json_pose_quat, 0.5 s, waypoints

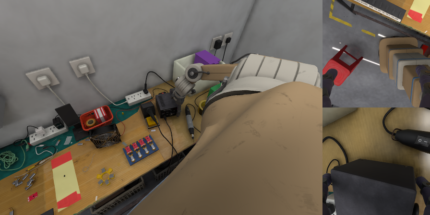R 319 -569 53, 30 -25 -92, -70 59 -39, 126, tips 0 -78 143, 0 75 145. L 279 283 339, 0 0 -100, 0 -100 0, 126, tips 0 75 146, 0 -74 147. Base. Head -55 50. Camera 60 -65 687, 37 -53 -77, -82 -57 0
{"right": {"position": [0.319, -0.569, 0.053], "rotation": [0.084, -0.413, 0.889, -0.180], "gripper": 0.126, "thumb": [0.000, -0.078, 0.143], "index": [0.000, 0.075, 0.145]}, "left": {"position": [0.279, 0.283, 0.339], "rotation": [0.001, -1.000, 0.000, 0.001], "gripper": 0.126, "thumb": [0.000, 0.075, 0.146], "index": [0.000, -0.074, 0.147]}, "base": [0.000, 0.000, 0.000], "head": [-0.960, 0.873]}

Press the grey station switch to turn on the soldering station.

{"right": {"rotation": [0.085, -0.415, 0.888, -0.179], "gripper": 0.114, "thumb": [0.000, -0.033, 0.151], "index": [0.000, 0.011, 0.147]}, "left": {"rotation": [0.000, -1.000, 0.000, 0.000]}, "head": [-0.954, 0.872]}
